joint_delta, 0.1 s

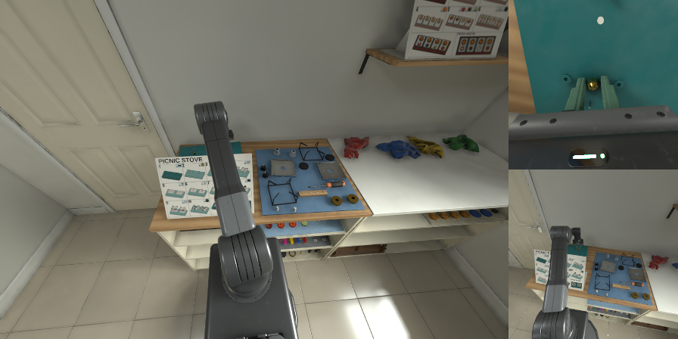R joints -12 74 37 0 69 -3, 778 81 66, 0 0 -100, -26 97 0, 23. Torso joints 536. Base. Head -6 46. Camera -86 -8 759, 69 -8 -72, -11 -99 0

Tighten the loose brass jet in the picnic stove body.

R500502496500502205500
